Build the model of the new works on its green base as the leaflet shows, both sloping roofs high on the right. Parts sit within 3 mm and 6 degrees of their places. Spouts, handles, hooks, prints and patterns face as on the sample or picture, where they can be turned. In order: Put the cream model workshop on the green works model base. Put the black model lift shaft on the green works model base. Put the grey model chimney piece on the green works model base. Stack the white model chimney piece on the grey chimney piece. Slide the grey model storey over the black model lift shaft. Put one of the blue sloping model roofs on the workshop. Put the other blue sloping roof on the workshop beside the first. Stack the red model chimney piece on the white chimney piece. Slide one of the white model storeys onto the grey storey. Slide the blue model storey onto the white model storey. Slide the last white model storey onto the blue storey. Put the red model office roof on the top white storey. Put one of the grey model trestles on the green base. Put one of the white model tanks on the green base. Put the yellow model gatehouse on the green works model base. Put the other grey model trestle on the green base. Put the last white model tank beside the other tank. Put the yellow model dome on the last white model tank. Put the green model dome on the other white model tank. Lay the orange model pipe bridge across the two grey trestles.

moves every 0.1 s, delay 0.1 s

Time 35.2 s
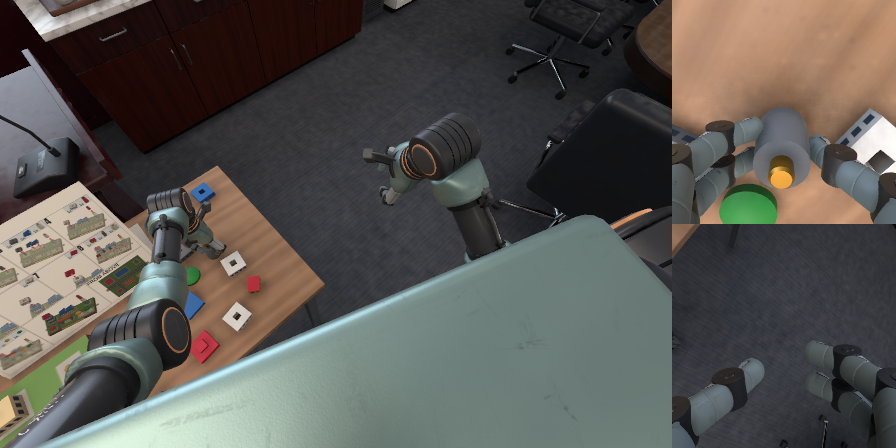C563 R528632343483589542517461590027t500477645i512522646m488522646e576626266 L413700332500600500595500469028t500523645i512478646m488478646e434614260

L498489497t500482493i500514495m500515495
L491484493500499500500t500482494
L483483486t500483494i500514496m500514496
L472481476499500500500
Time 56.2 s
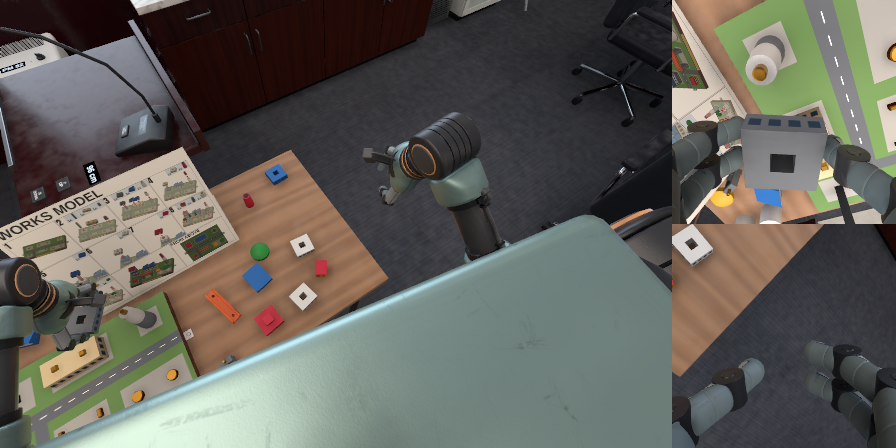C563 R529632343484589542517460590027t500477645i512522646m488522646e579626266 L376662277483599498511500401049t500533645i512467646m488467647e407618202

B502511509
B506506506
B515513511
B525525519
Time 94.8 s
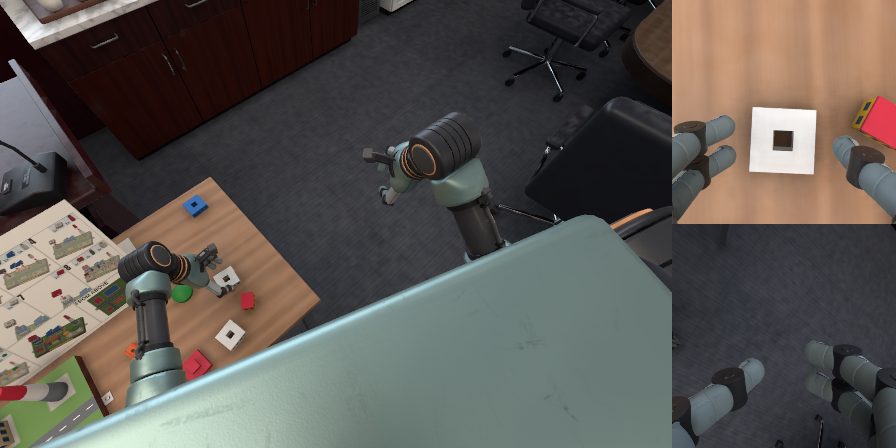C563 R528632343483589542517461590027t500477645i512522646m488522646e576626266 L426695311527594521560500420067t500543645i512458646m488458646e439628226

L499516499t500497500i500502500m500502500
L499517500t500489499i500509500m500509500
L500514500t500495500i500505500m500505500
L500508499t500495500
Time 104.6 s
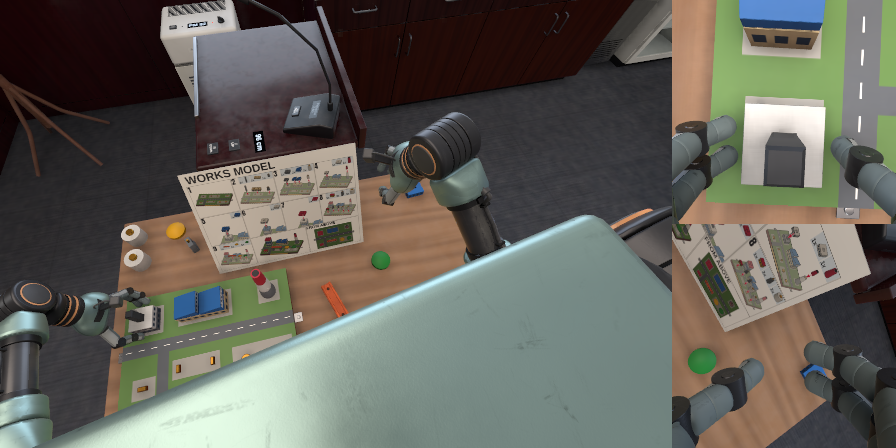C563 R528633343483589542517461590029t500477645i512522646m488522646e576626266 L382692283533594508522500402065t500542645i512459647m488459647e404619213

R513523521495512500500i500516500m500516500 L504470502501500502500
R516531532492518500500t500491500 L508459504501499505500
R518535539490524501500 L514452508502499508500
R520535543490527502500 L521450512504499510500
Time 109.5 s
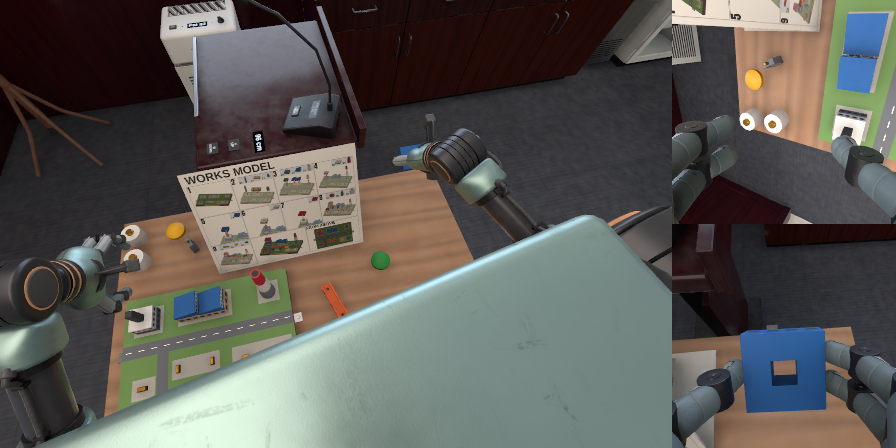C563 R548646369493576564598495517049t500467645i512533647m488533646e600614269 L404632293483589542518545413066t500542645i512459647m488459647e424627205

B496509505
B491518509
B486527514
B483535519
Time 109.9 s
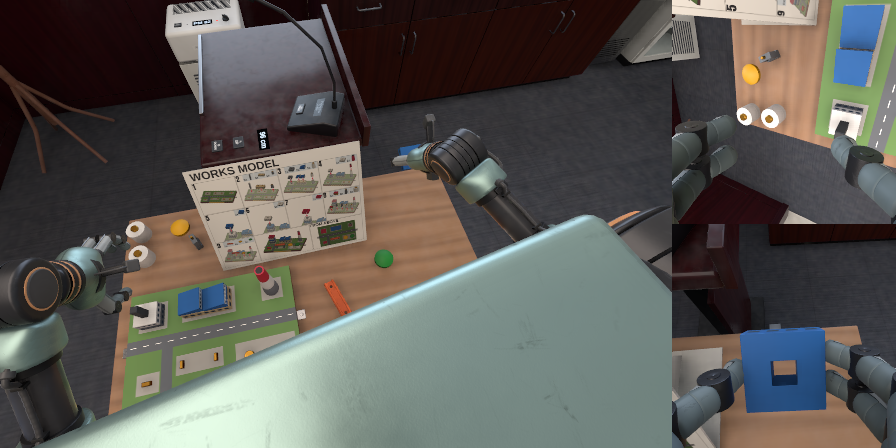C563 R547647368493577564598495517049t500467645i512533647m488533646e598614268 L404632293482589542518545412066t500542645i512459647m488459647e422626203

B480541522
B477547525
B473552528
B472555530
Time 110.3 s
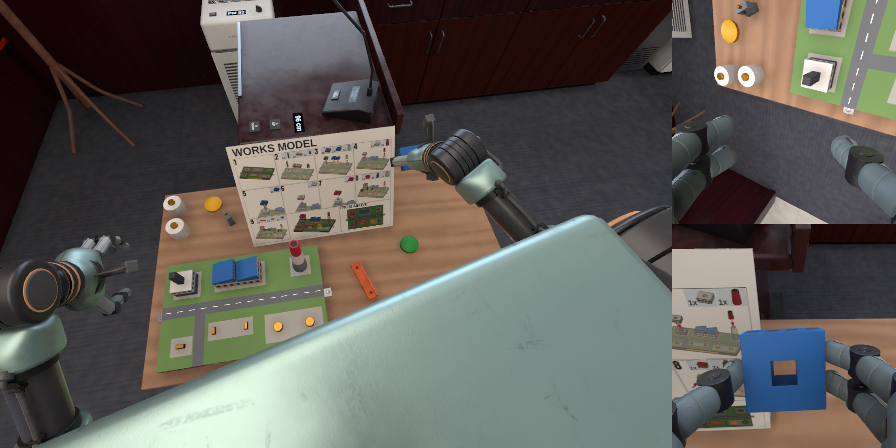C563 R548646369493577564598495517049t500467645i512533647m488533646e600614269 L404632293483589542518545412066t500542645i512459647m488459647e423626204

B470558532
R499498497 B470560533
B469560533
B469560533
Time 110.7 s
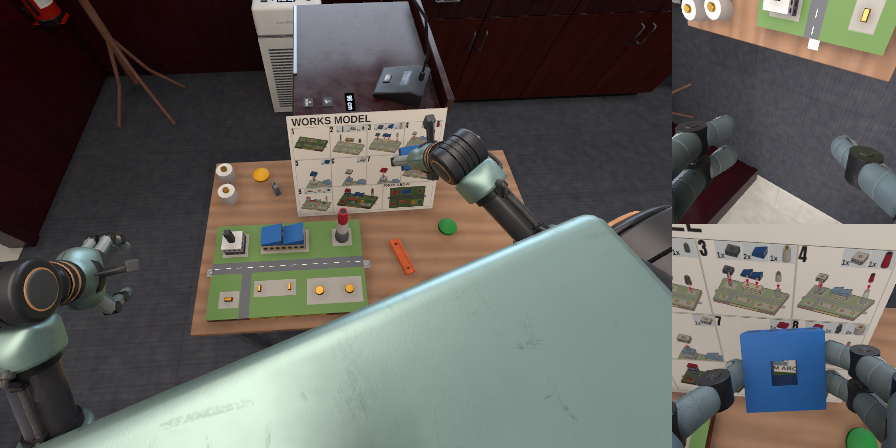C563 R548646369493576564598495517049t500467645i512533647m488533646e600614269 L404632293483589542518545413066t500542645i512459647m488459647e424627205

B471556531
B472555530
B475550527
B478544524
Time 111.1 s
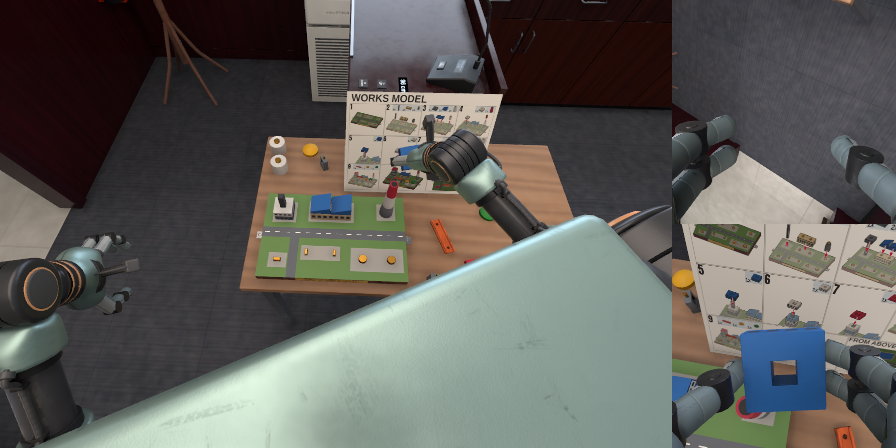C563 R548646369493576564598494517049t500467645i512533647m488533646e600614270 L404632293483589542518545413066t500542645i512459647m488459647e424627205

B481538521
B485531517
B489523512
B493515508
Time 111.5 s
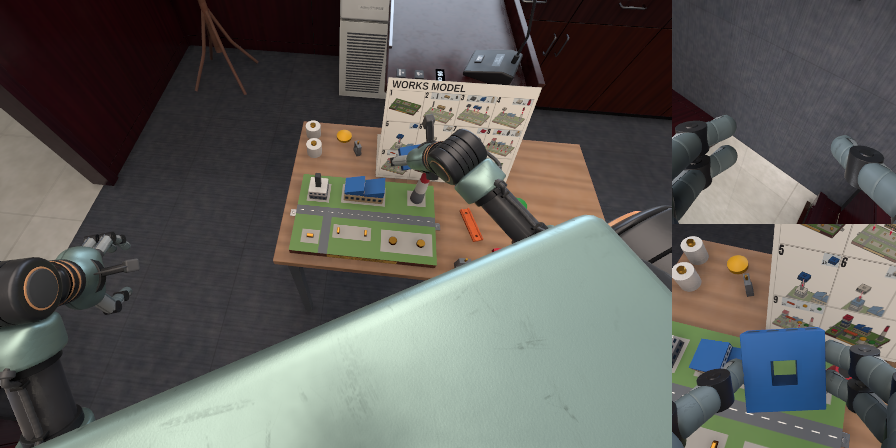C563 R548646369494576564598494517049t500467645i512533647m488533646e601615270 L404632294483589542518545413066t500542645i512459647m488459647e425627206

B497507504
hold
hold
hold
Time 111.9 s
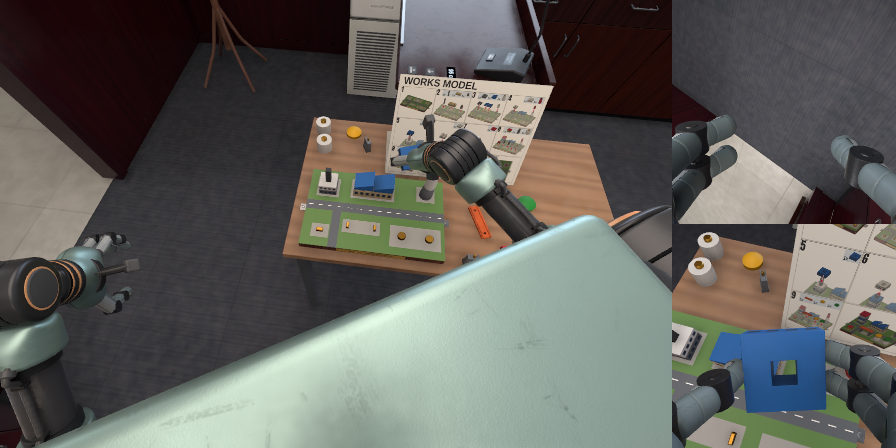C563 R548646369493576564598494517049t500467645i512533647m488533646e600614270 L404632294483589542518545413066t500542645i512459647m488459647e425627206

hold
hold
hold
hold
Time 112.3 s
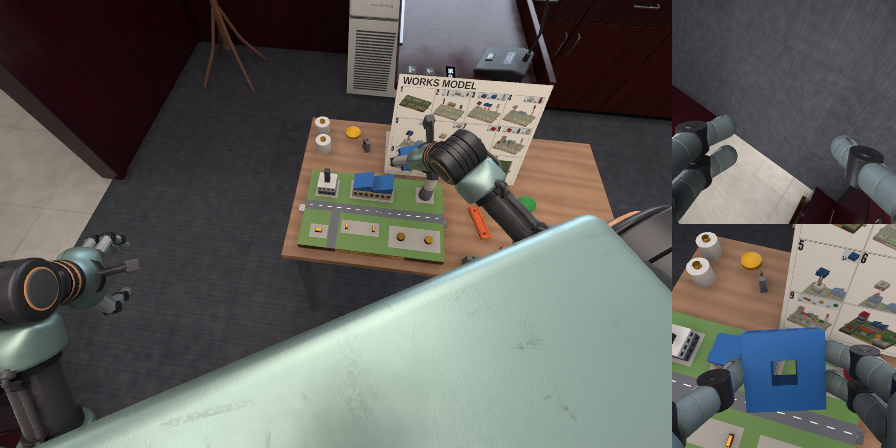C563 R548646369493576564598495517049t500467645i512533647m488533646e600614269 L404632293483589542518545413066t500542645i512459647m488459647e424627205

hold
R496503502498500500500
R489507504496500500500
R481512510493501501500
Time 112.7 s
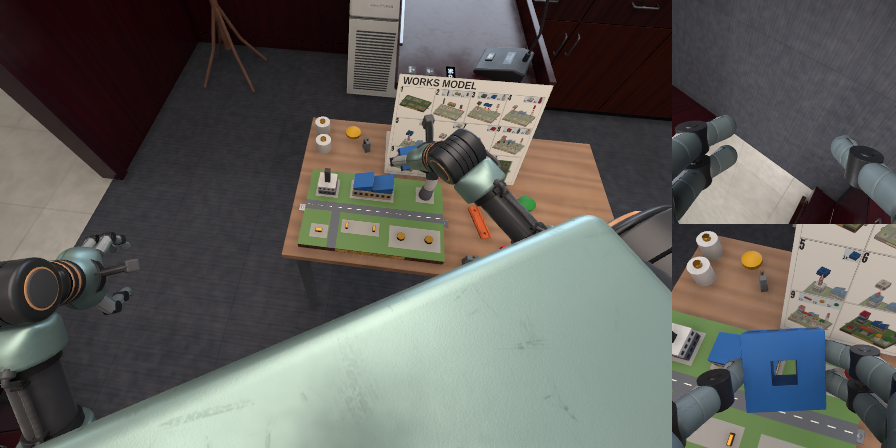C563 R547647369493577563598495517049t500467645i512533647m488533646e598616270 L404632293483589542518545413066t500542645i512459647m488459647e424627205

R473516515489503501500
R463518521484507501500
R456518524482511501500
R451517521484512500500
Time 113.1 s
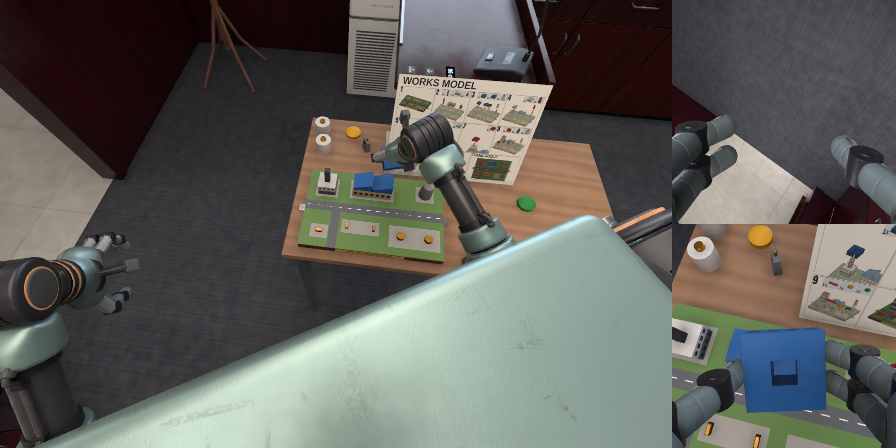C563 R536654376495587549599499512049t500467645i512533647m488533646e572625279 L404632293483589542518545413066t500542645i512459647m488459647e424627205

R448517516486512500500
R448518511488510500500
R449519508490508500500
R456520505492506500500
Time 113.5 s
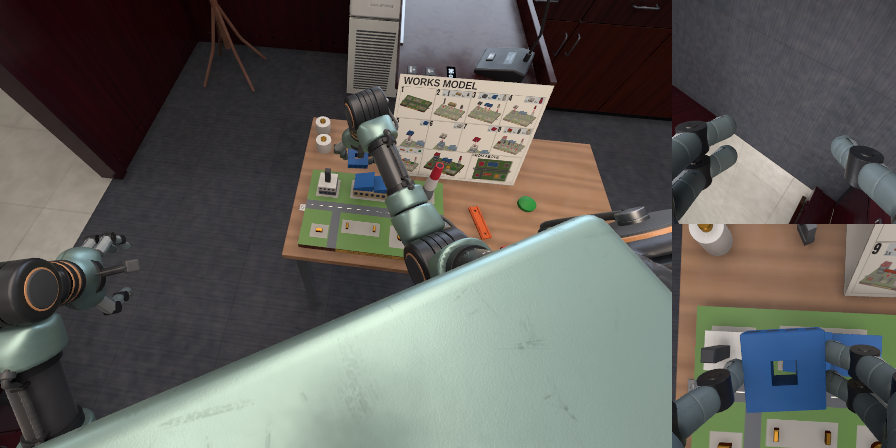C563 R514663383501596529600500495049t500467645i512533647m488533646e542620294 L404632293483589542518545413066t500542645i512459647m488459647e425627204

R464519503494504501500
R475515501496503501500
R486511500497502501500
R495505499
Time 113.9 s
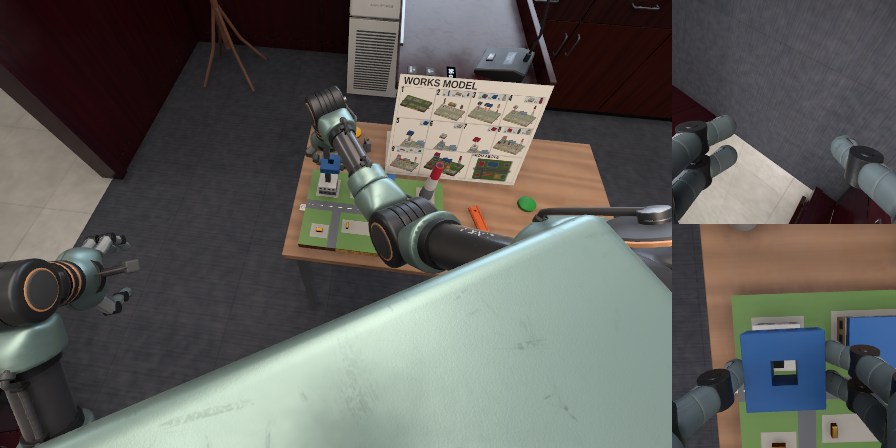C563 R497671385503598518599499488049t500467645i512533647m488533646e529611302 L404632293483589542518545413066t500542645i512459647m488459647e425626204

R500501498499500500500
hold
hold
hold
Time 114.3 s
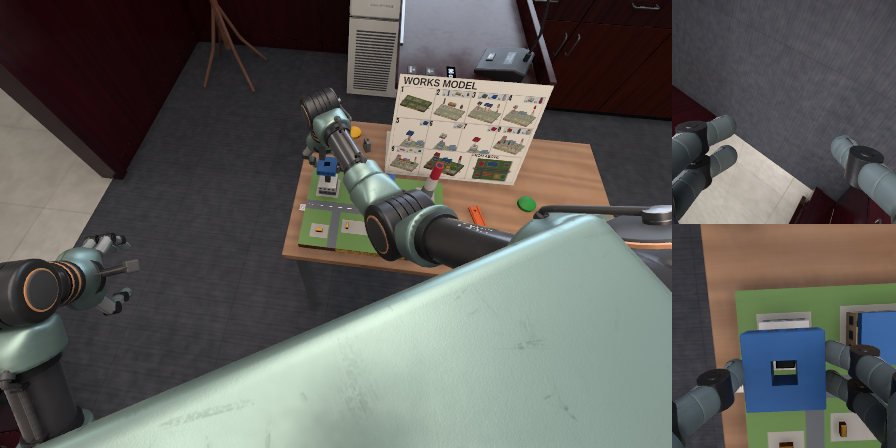C563 R495673385503599516599499487049t500467645i512533647m488533646e528610304 L404632293483589542518545413066t500542645i512459647m488459647e424626204

hold
R501498500
hold
R501499500
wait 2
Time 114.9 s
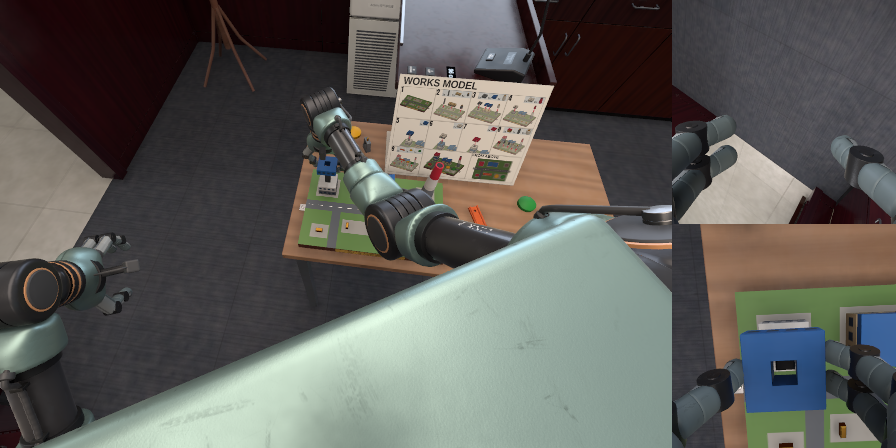C563 R496673386503599516599499487049t500467645i512533647m488533646e528610304 L404632293483589542518545413066t500542645i512459647m488459647e424626204

hold
R501502499
R501507498501501501500
R501511498
R501514499
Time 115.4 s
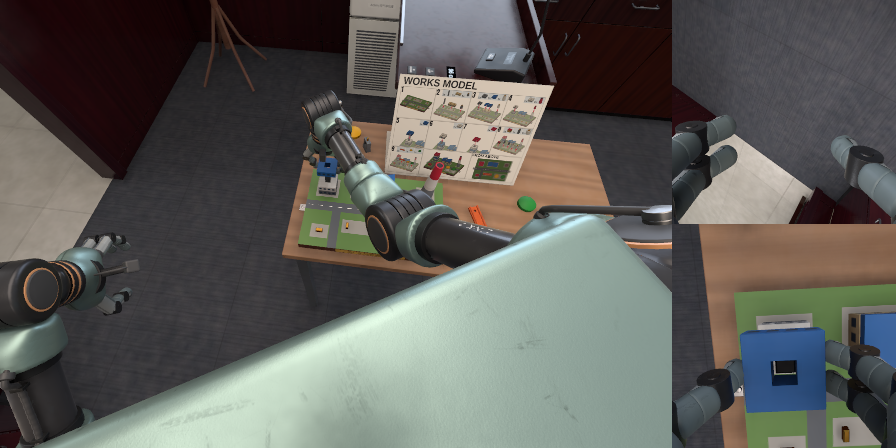C563 R496676385503598517599500486049t500467645i512533647m488533646e528610304 L404632293483589542518545413066t500542645i512459647m488459647e425626204

R501518500
R501522499
R501521499
R501515499
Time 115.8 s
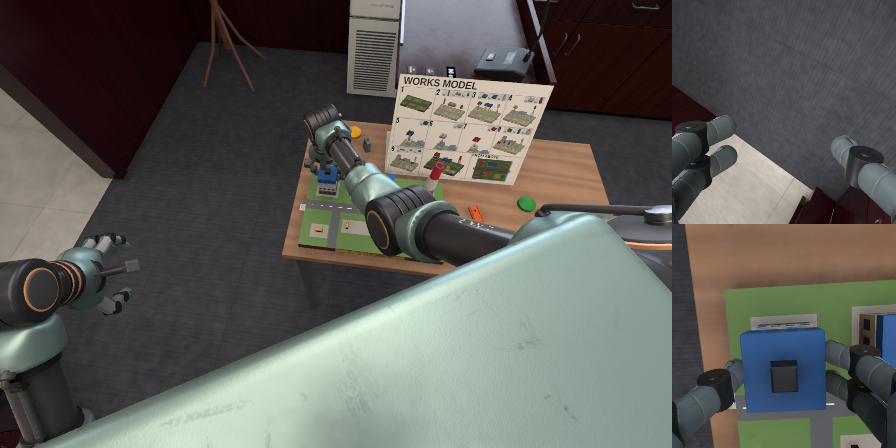C563 R496684385503599517599500486049t500467645i512533647m488533646e528609305 L404632293483589542518545413066t500542645i512459647m488459647e424626204

R501507499
hold
hold
hold
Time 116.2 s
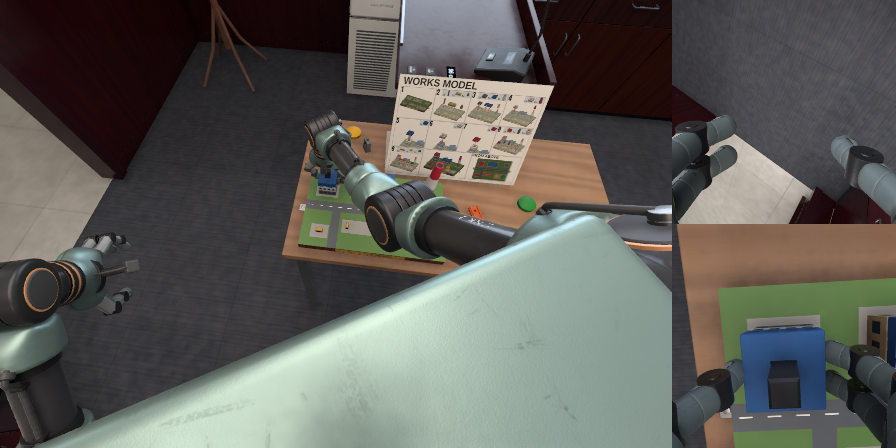C563 R496688386502598517599500486049t500467645i512533647m488533646e528608307 L404632293483589542518545413066t500542645i512459647m488459647e424626204

hold
Rt500507499i500495499m500495499
R501498499t500499500i500499500m500499500
Rt500498500i500501500m500501500
Rt500497500i500503500m500503500
Rt500497500i500504500m500504500
Rt500493500i500507500m500507500
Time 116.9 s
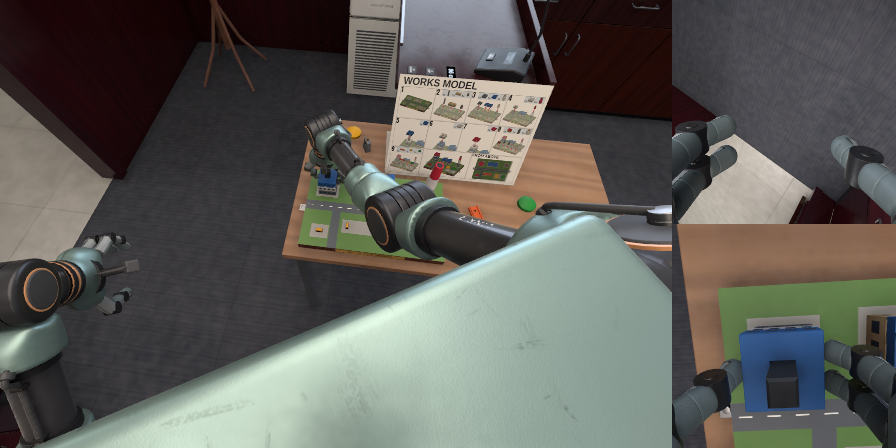C563 R496687386502598517599500486053t500464645i512534647m488534647e528608306 L404632293483589542518545413066t500542645i512459647m488459647e424626204

Rt500494500
Rt500496500i500504500m500504500
R500497499
R500490499
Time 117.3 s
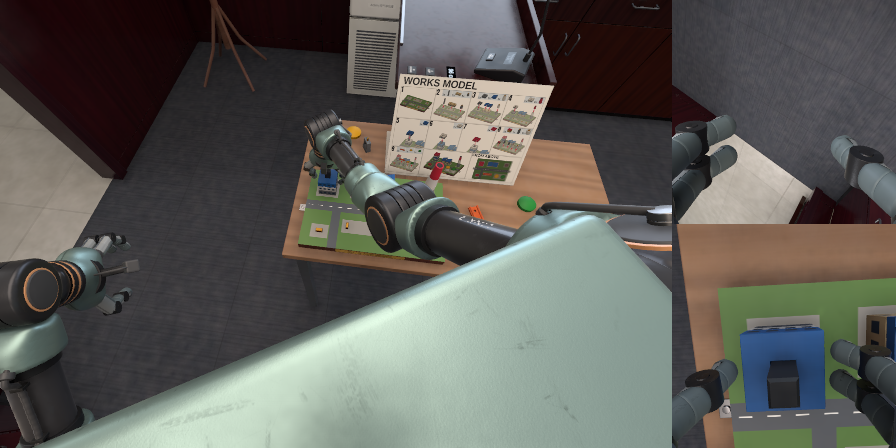C563 R496687386502598517599500486064t500459645i512540647m488540647e528608306 L404632293483589542518545413066t500542645i512459647m488459647e424626204

R502483498499499500500
R505483493498493500500
R511485488498487499500t500499500i500501500m500501500
R525489479497482499500
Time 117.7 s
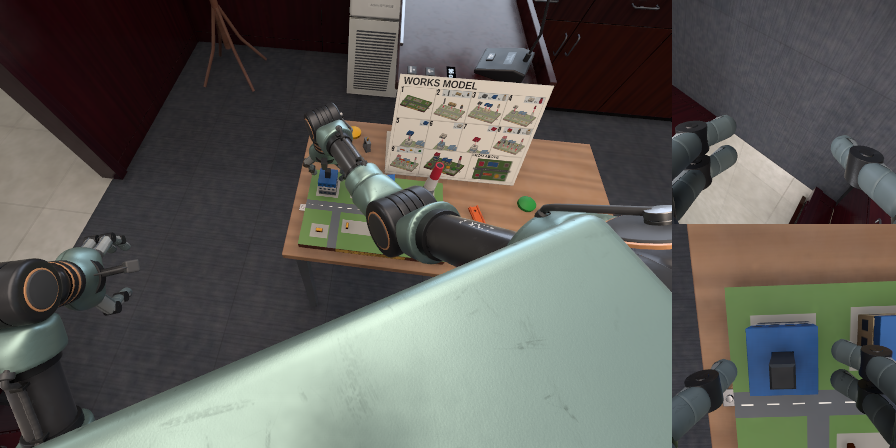C563 R496682385502599516600500491065t500458645i512541647m488541646e529610304 L404632293483589542518545413066t500542645i512459647m488459647e425626204

R538491472496478499500
R549495468496475499500
R555497469496475499500
R558500473496477499500
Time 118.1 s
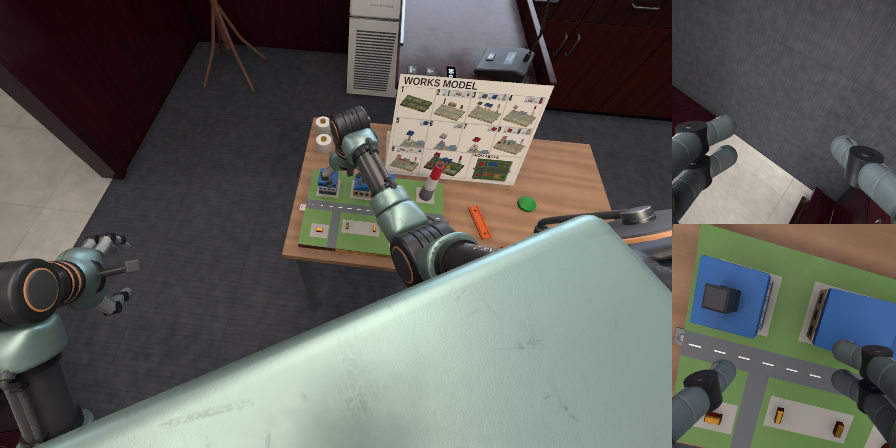C563 R508678375499599512598498518067t500457645i512541647m488541646e542621293 L404632293483589542518545413066t500542645i512459647m488459647e425626204

R560502475497478499500
R561503476497478499500
R560503479497480499500
R561504480497481499500
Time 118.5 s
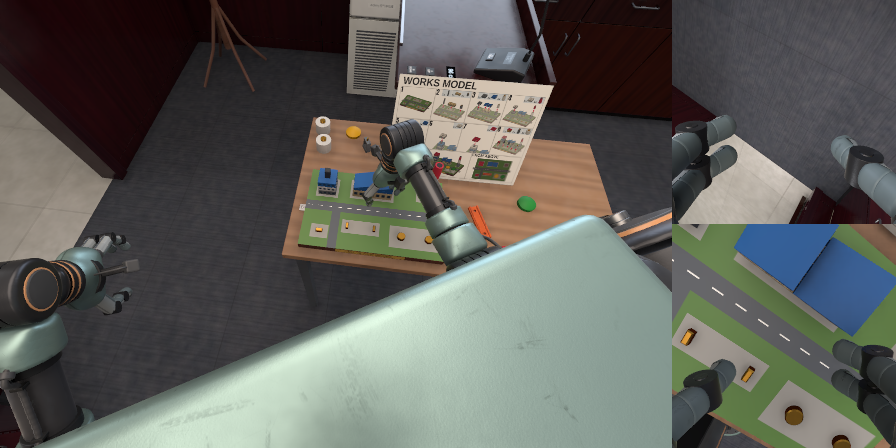C563 R537679362498600506584499555067t500457645i512541647m488541646e566624284 L404632293483589542518545413066t500542645i512459647m488459647e424626205

R561505480497481499500
R560505481498482498500
R561505482498483498500
R562506482498483498500
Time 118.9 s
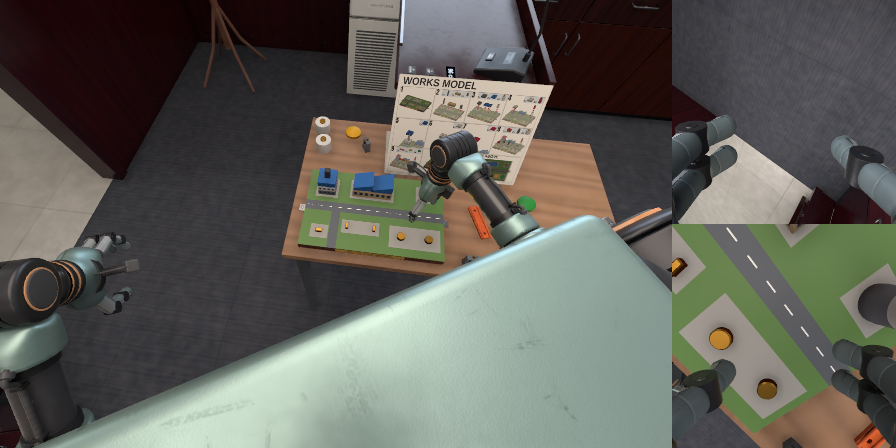C563 R564681353499600502564500577067t500457645i512541647m488541646e593616278 L404632293483589542518545413066t500542645i512459647m488459647e424626205

R561507482498484498500
R562507482498484498500
R560507483498485498500
R560508483499485497500
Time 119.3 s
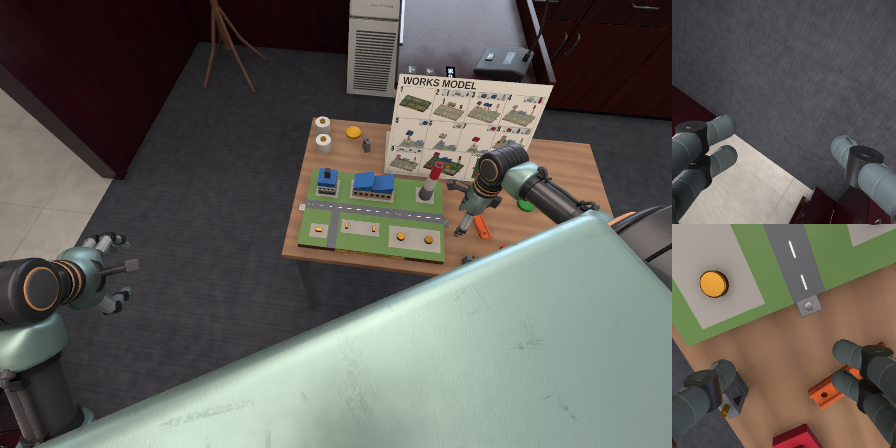C563 R588684347501600499545501589067t500457645i512541647m488541646e614600275 L404632293483589542518545413066t500542645i512459647m488459647e424627205

R561508482499485497500
R559507482499486497500
R559508481500487497500
R559509481500487496500
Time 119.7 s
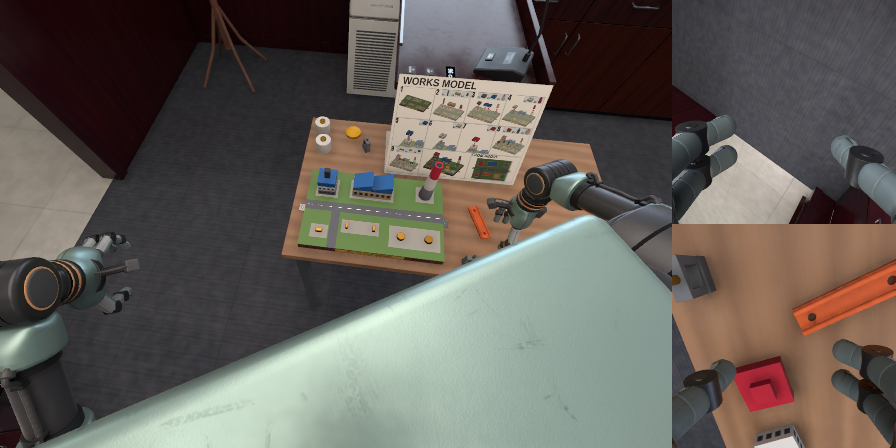C563 R618689338506600497521501598067t500457645i512541647m488541646e624586275 L404632293483589542518545413066t500542645i512459647m488459647e424627205

R560509480500487496500
R553509481500488496500
R547510481501489496500
R533508486501491496500
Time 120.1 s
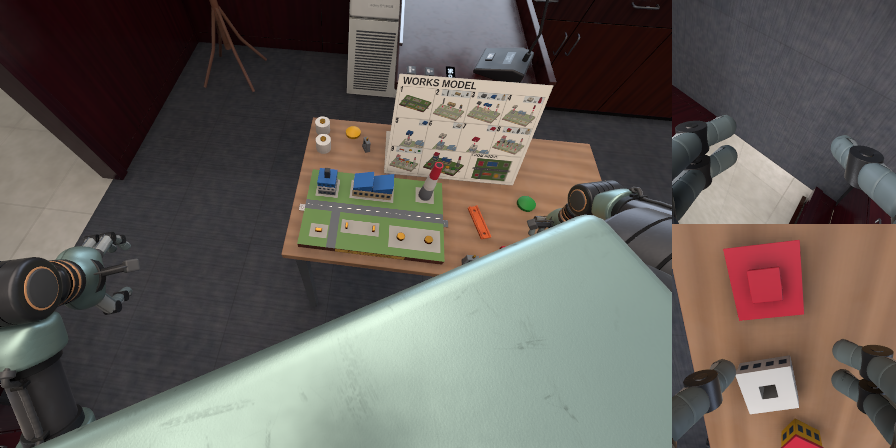C563 R644693330512599499502501600067t500457645i512541647m488541646e626581273 L404632293483589542518545413066t500542645i512459647m488459647e424627205

R520506490501493496500
R509503495501496497500
hold
R499499499
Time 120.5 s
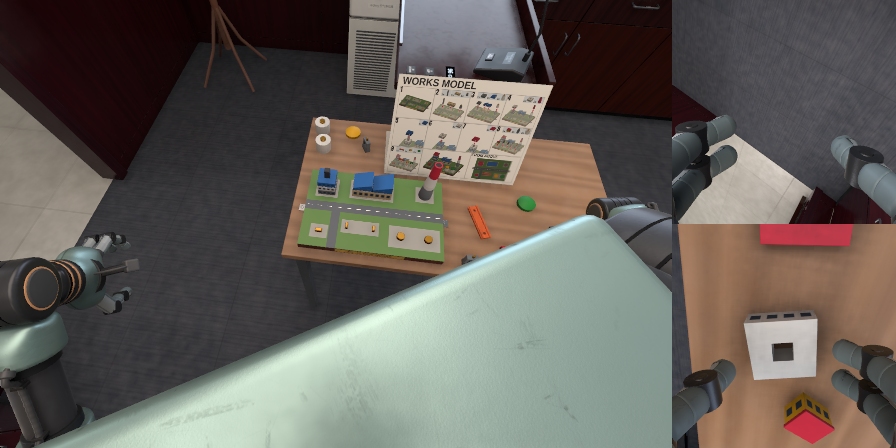C563 R655697326516599502492500600067t500457645i512541647m488541646e625584271 L404632293483589542518545413066t500542645i512459647m488459647e424627205

hold
hold
hold
hold
R498498499
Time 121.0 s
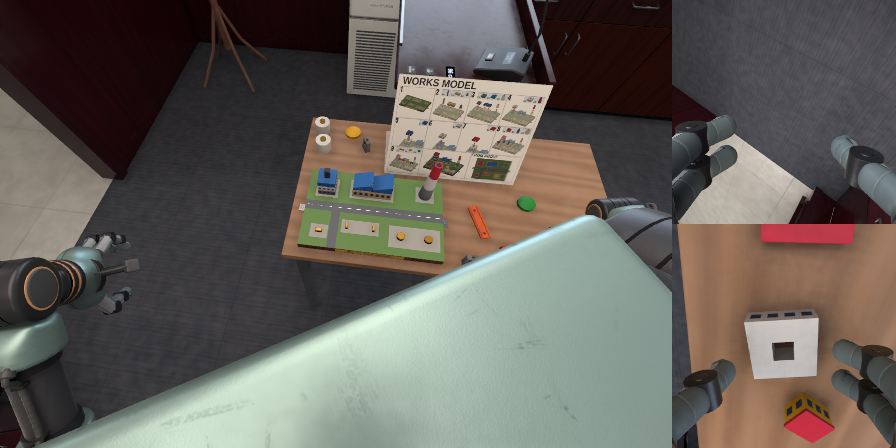C563 R655697326517599502492500600067t500457645i512541647m488541646e625584271 L404632293483589542518545413066t500542645i512459647m488459647e424627205

hold
hold
R500506499500499500500t500503500i500497500m500497500
R500514499t500511500i500489500m500489500
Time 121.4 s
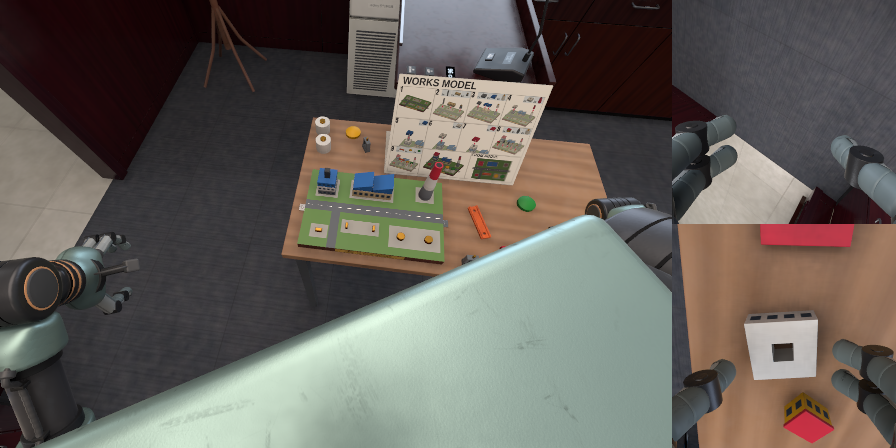C563 R655697326517599502492500600067t500457645i512541647m488541646e625584271 L404632293483589542518545413066t500542645i512459647m488459647e424627205

R499516499500500499500t500504500i500497500m500497500
R499513499500500499500t500512498i500491499m500491499
R498507499t500505500i500495500m500495500
R499501499t500509499i500493499m500493499
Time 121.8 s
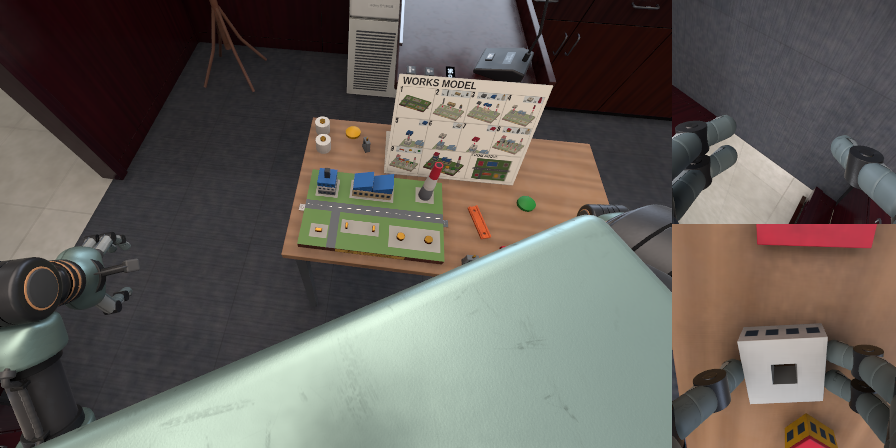C563 R655704326517599502491500600051t500466645i512534646m488534646e621592271 L404632293483589542518545413066t500542645i512459647m488459647e424627205

Rt500516497i500487498m500487498
Rt500522493i500483496m500484496
Rt500519495i500485497m500485497
Ri500484497m500484497
Rt500516496i500486497m500486497
R500494499500499500500t500515497m500487498
R498488500500498500500i500487498
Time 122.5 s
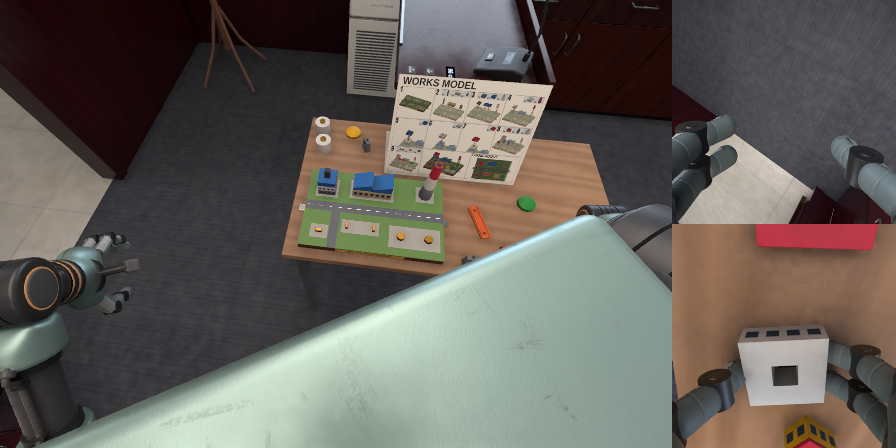C563 R655704326517598502491500600048t500468645i512533646m488533646e620593271 L404632293483589542518545413066t500542645i512459647m488459647e424627205

R489483504500495501500t500514497m500488498
R478481507499491501500i500488498
R464478512499488501500m500489498
R453476517500486501500t500514497i500489498
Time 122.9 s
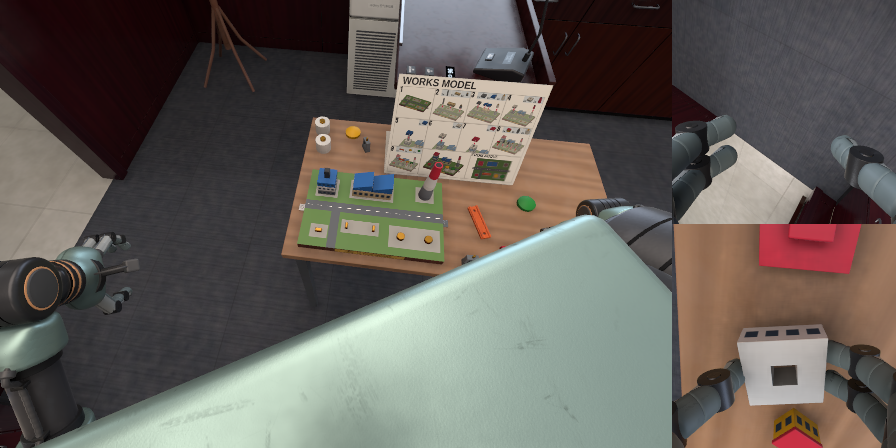C563 R650698328516599502483500599049t500467645i512533647m488533646e624585271 L404632293483589542518545413066t500542645i512459647m488459647e424627205

R446477519500485501500
R443479521499485501500t500513497
R442481522499484500500
R443483522500484500500
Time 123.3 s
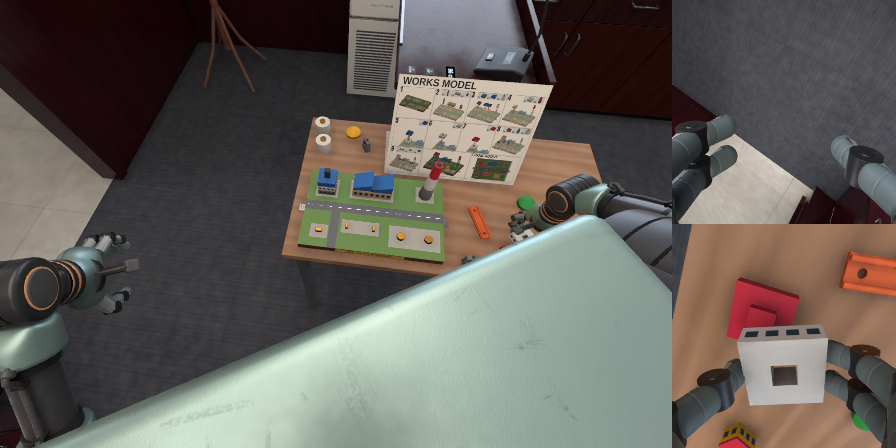C563 R631689335515599505464501593049t500467645i512533647m488533646e627578274 L404632293483589542518545413066t500542645i512459647m488459647e424627205

R442484522500484500500
R441486522501485500500
R440487522501485500500
R442489521500485500500
